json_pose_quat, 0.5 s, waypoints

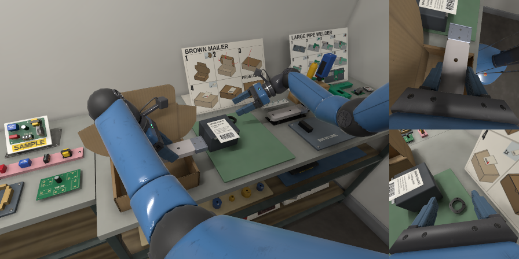R 615 -349 91, 53 63 -57, 77 -64 0, 76. L 561 38 138, -19 -52 -83, -94 34 1, 52. Base. Camera 215 248 566, 56 -50 -66, -66 -75 1
{"right": {"position": [0.615, -0.349, 0.091], "rotation": [0.194, -0.803, -0.377, -0.418], "gripper": 0.076}, "left": {"position": [0.561, 0.038, 0.138], "rotation": [0.240, 0.551, -0.782, 0.164], "gripper": 0.052}, "base": [0.000, 0.000, 0.000]}

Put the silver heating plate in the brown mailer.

{"right": {"position": [0.614, -0.349, 0.091]}, "left": {"position": [0.586, 0.096, 0.127], "rotation": [0.240, 0.549, -0.783, 0.164], "gripper": 0.042}}
